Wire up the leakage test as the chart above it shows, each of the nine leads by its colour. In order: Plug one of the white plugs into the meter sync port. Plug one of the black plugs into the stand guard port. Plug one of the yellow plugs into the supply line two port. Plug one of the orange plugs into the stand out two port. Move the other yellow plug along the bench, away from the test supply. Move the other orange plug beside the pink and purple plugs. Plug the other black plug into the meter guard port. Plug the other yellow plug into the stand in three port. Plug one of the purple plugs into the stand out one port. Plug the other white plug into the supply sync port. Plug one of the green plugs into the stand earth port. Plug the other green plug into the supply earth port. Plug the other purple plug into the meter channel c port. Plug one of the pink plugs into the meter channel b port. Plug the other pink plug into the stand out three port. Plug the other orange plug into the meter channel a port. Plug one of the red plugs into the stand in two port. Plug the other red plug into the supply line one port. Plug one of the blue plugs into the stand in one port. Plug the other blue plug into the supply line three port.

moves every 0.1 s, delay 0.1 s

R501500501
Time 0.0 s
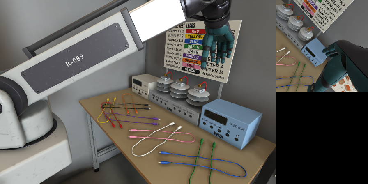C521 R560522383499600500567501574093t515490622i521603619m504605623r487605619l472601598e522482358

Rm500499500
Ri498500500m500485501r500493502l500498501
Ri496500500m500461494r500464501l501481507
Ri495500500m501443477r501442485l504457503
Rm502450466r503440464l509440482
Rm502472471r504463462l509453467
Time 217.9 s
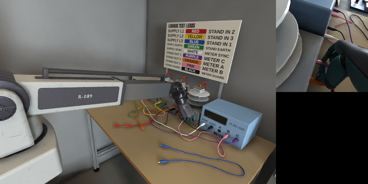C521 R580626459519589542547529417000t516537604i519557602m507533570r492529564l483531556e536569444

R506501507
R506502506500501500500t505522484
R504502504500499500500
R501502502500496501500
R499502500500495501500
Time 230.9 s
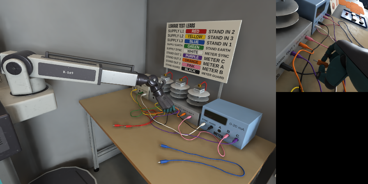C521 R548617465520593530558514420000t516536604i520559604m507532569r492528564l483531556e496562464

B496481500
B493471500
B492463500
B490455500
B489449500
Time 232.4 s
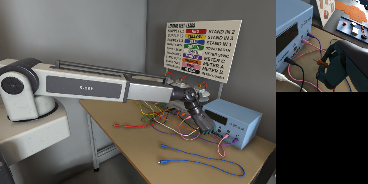C521 R586617412519593530558514420000t516536604i520559604m507532569r492528564l483531556e534562412

hold
hold
hold
hold
hold
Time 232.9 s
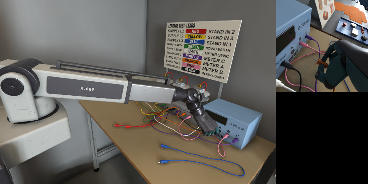C521 R588617411519593530558514420000t518536604i520559604m507532570r492528564l483531556e535562410

R508503503
R517506505
R523513508
R523517510t501511494i501491495
R519518510t501510495i501492496
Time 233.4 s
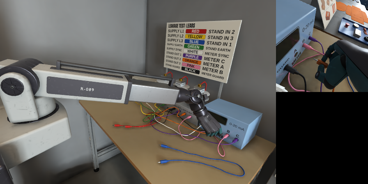C521 R595621413519593530558514420000t518536604i520559604m507532570r492528564l483531556e544567413

R513515508t501512493i502490494
R507508504t501511494i502491495m500500499
Rt501510495i500492495
hold
hold
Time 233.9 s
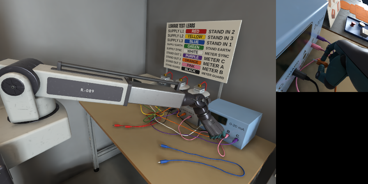C521 R600626416519593530558514420000t517536604i520559604m507532569r492528564l483531556e547570415

R500500501
hold
R501500501501499500500
R502501502502496498500
R503501503502495497500
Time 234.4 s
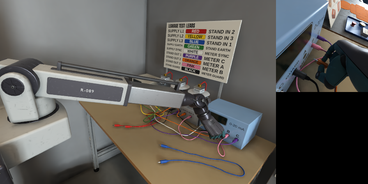C521 R600626416520593532560514422000t517536604i519559604m507532569r492528564l483531556e547571414

R504501503502495497500
R504501503502495498500
R504501503501496498500
R504501503501497498500
R504501503501498498500
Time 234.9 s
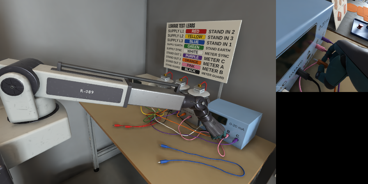C521 R602627418521591536567513427000t518536604i519559604m507532569r492528564l483531556e547572412

R504501503501498499500
R504501503
R504500503
R504500504
R505500504
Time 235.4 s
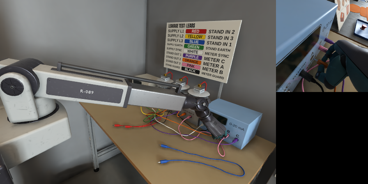C521 R604627420521590537568514428000t518536604i519559604m507532569r492528564l483531556e549573413

R505500504
R505501504t500512493i502490494m500500501
R505501504t501514492i503488493
R505501503t502516491i503486491
Rt503517490i504485490
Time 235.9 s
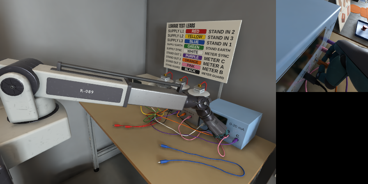C521 R606626421521590537568513428000t516536604i519558604m507532570r492528564l483531556e551573414

R500501501500500500500t503520487i504483487
Ri504483488
hold
Rt503519487
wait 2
R503501503500501501500t502518488i503484489
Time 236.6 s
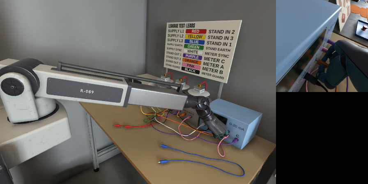C521 R606627421522590537568513428000t517537604i519558603m507532570r492528564l483531556e550573414

R506501505500502501500t501513492i502488493m500500499
R507501507500503500500t501511494i502490494
R507501508500503499500t503514492i501488492
R507500509500503500500t505516491i500486491
R507501509500503500500t506518489i503484489m500500501
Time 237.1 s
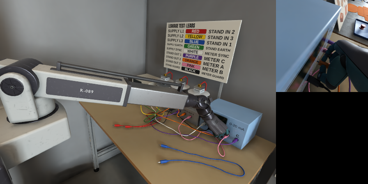C521 R607626422524591535563513424000t513537603i519559603m507532569r492528564l483531556e552573417

Rt507520487i504482487
Rt506522485i505481486
R500501502500497500500
R498501500500495500500i504481487
R497501498500495500500
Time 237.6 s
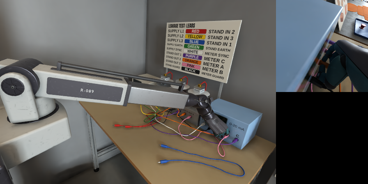C521 R608627423523590536565513425000t516537604i519558603m507532570r492528564l483531556e553573417

R497501498500496500500
hold
hold
R499501500500501501500t501517488i503485490r500500499
R500501501500502501500t500506496i501495497r500500499
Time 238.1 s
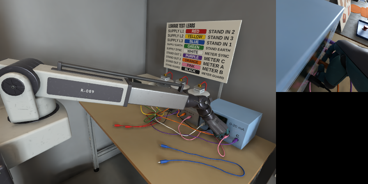C521 R608627422522591536567513427000t518537604i519558603m507532570r492528564l483531556e552572416

R500500501t500499500i500501500r499500500l500500499
Rr499500500l500500499
Rt501499500r500500499l500500501
R500499500t500499500i500501500r501500500l500500501
R497490498500499500500t500496501i499502500
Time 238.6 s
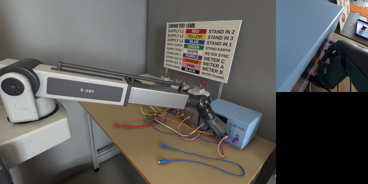C521 R608626422522591536566514426000t518535605i519561604m507532570r492528564l483531555e552572416

R493480496500498499500t500496501i499503500
R482476491500496499500t500497499m500500503r499500502l500500502
R470478490500493500500t500499499i500501501m500502509r499500503l500500504
R462486502500486500500t500500499r499501509l500500507
R459494519499478500500m499503510r500501506l500501510
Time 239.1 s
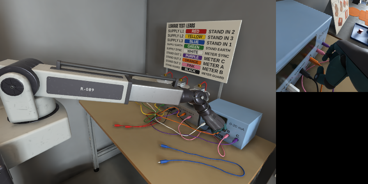C521 R595616420518590539575513435002t518532605i518564605m507533577r492528568l483531560e540563410

R459499529499471500500m499502508r500501504l500500505
R460500532499468500500r500501503l500500505
R461501533499467499500m500501503r500501503l500501506
R461501534500466499500m500501502r500501503
R461500534500466500500m500501502r499501502l500501502
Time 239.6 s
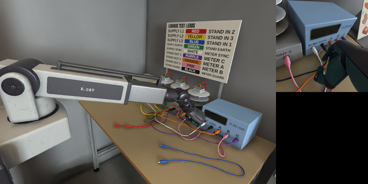C521 R572616436496591541598511486003t518532604i519564605m506536585r492530576l482532569e523563410

R462500534500466500500r499501502l500501502
R462501535500465500500
R462501534501466500500
R461500534501466500500
R461500535501466500500r500500499
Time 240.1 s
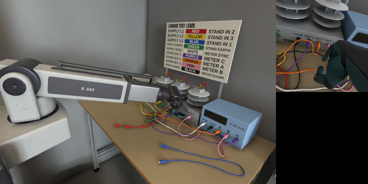C521 R550616453474592530588510546003t518532604i519564605m506536587r491532579l482532571e517563415

R461500535501466500500
R461501536501466500500
R461501535501465500500
R461500535501466500500
R462500535501468500500
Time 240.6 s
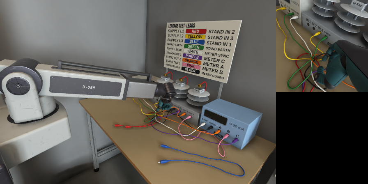C521 R528616471463592510544508589003t518532604i519564605m506536587r491532578l482532571e516563429

R464500533501471500500
R471500527501478500500
R479500520500486501500
R489501511500493501500
hold
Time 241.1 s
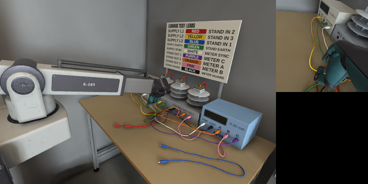C521 R514616482462592498511507599003t518532604i519564605m506536587r491532578l482532571e513563443

hold
hold
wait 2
R501500499
hold
hold
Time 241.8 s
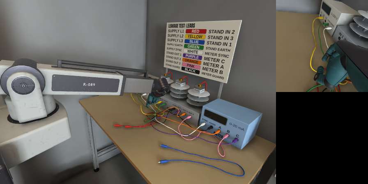C521 R514616482462592498511507599003t518532604i519564605m506536587r491532578l482532571e513563443

hold
B496499500
B485495500
B471491500
B459487500
B450485500
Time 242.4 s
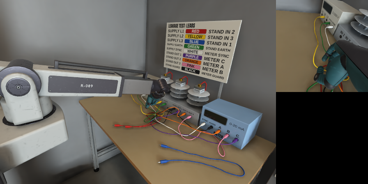C521 R511616474461592498511507599003t518532604i519564605m506536587r491532578l482532571e508563432

B448484500
B452485500
B460488500
B472492500
hold
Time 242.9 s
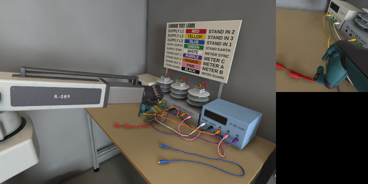C521 R500616450462592498511507599003t518532604i519564605m506536587r491532578l482532571e499563410

hold
hold
hold
hold
R493505498t500504499i500497499
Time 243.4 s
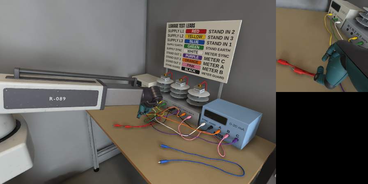C521 R499616449462592498511507599003t518532604i519564605m506536587r491532578l482532571e498563410

R485511496t500503499
R476516493t500509495i501491495m500499497r500499496l501499498
R471519492t499501500i500498500m500500501r500500499l501500500
R473523492500500499500t500502499i501497499m500500499r500500499l501500500
R479524494t501507497i502492496m500499497r500499496l501500498
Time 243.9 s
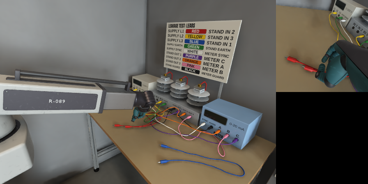C521 R488623446462592498511507599000t518537602i519558603m506536586r491531577l482532569e486570406

R488521497t500499501i499502501m500500501r500500501l500501501
R496516499r500500501
R500509500i498506503
hold
hold
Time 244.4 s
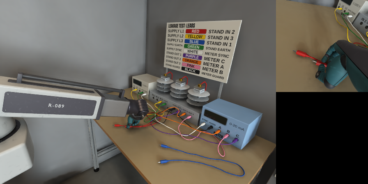C521 R484632445462593498511507599000t517537603i519559604m506536587r491531578l482533570e483576405

hold
R501502500t500496501i499503501
R501505501t500493500i499507501
R501507501
R501507502t500496500
R501505503
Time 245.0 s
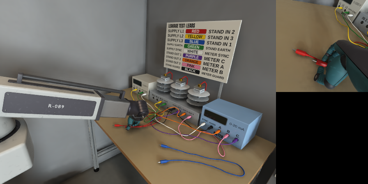C521 R484634445462593498511507599006t518530603i518566605m506536587r491531578l482533570e484578405

R501503503
R501502503
R501502503
R501502503
hold
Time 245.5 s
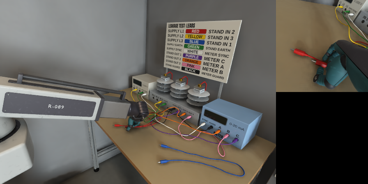C521 R484635446462593498511507599007t518529604i518566604m506536587r491531578l482533570e484579407

R500501501
hold
Ri499502502
hold
Rt500502500i500500501
R500503499i500499500
R500504498t500506498i501494498m500499497r500499497l501499499
Rt501510496i502490496m500498496r500499496l501499496
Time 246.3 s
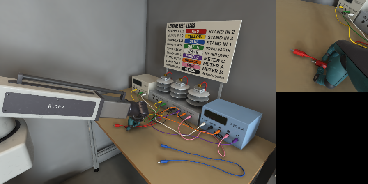C521 R484636447463593498511506599003t518532603i518563603m506536586r491531578l482532570e484579407

Rt501512495i502489495m500498496r500499496l502499496
Rt499498501i499504503m500501502r500501502l500501502
Rt499496502i499505503m500501503r500501503l500501504
Rt499496502i498506503
R501502500t500501500i500499501m500501501
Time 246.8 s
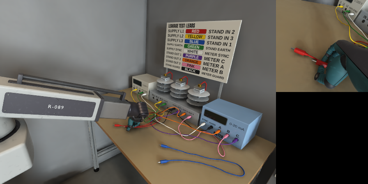C521 R484636446462593498511507599000t517533604i519561603m507535586r491532578l482532570e484580406

R501504500t501506498i501495499m500500497r500499496l501499498
R501505500t501509496i502491497m500498496l501499496
Rt500509496i501492496m500498496r500499496l502499496
Rt500509496i501492496m500498496r500499496l502500496
Rm500498496r500499496l502500496
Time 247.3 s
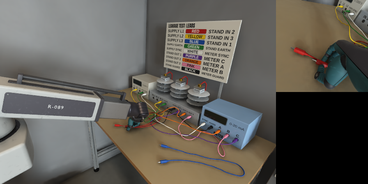C521 R484636446463593498511506599000t518535603i519558602m507533582r492530574l483531565e484580406

Rt500509496m500499496r500499496l501499496
Ri501491496m500499496r500499496l500499496
Rm500499496r500499496l500500497
Rm500499496r500499496l500500497
Ri502491496m500499496r500499496
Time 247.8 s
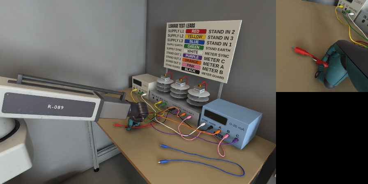C521 R484636446463593498511506599000t519536603i519559602m507532575r492529568l483530559e484580406

R500500500t501512493i503488493m500500497r500500496l500501499
R500492500t501517490i503483490m500501498
R501482501501500500500m500501498r500500497l501501500
R503474504t501513493i503488493m500501498r500500497l501500499
R505473508t500508495i501492495m500500497r500500497
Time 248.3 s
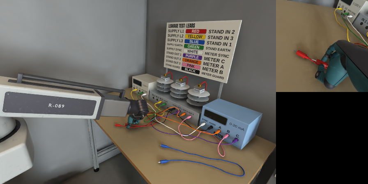C521 R484631446463593499511506599000t518536604i520558603m507532571r492528565l483531557e484577406

R506477510t501509495i502491495m500500498
R506484509t501508495i502492495
R504492505l500500501
Rt500508495
hold
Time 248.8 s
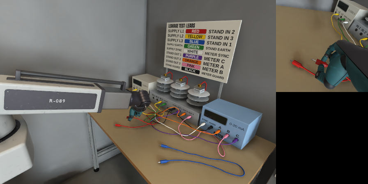C521 R486622450463593499511506599000t518536604i520559604m507532569r492528564l483531556e486568409

hold
R508498506
R514497512
R514497512500504500500
R511498509500509500500
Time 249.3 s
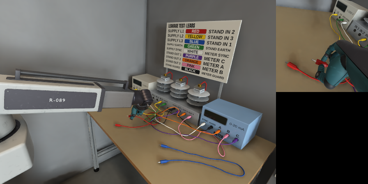C521 R490621454463593499513506599000t518536604i520559604m507532569r492528564l483531556e489567412

R509498506500517500500
R508498506500523499500
R507498506500526499500t501509495i501490495m500500501
R507498506500527499500t501511493i501488493
R508498506500528499500t502513492i502487492
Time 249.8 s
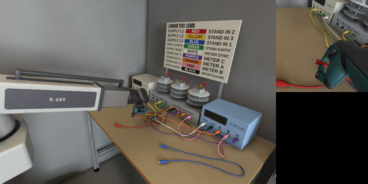C521 R495620458466593514552506585000t518536604i521558604m507532570r492528564l483531556e481566411

R508498506500528500500t502515491i501485490
R508499506500529500500t502517489i499485489
R507499506499528499500t503519487i503483487
R507498506499528499500i503484488
R507498507500528499500
